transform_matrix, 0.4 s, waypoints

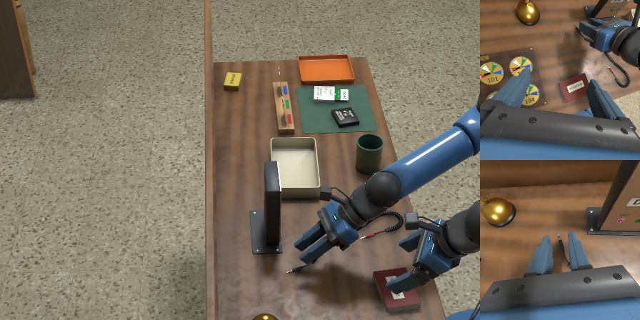R 647 -72 57, 76 5 -64, 7 -100 0, 29. L 506 121 191, 44 -38 -81, -53 -84 11, 94. Camera 965 1037 1293, -12 -75 -65, -98 17 -2
right matrix: 0.642 0.069 0.763 0.647 0.047 -0.998 0.050 -0.072 0.765 0.004 -0.644 0.057; gripper: 0.029
left matrix: 0.726 -0.525 0.443 0.506 -0.378 -0.844 -0.380 0.121 0.574 0.108 -0.812 0.191; gripper: 0.094

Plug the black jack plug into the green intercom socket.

right matrix: 0.642 0.068 0.764 0.647 0.046 -0.998 0.050 -0.071 0.766 0.003 -0.643 0.050
left matrix: 0.726 -0.525 0.444 0.505 -0.378 -0.844 -0.380 0.121 0.574 0.108 -0.812 0.184
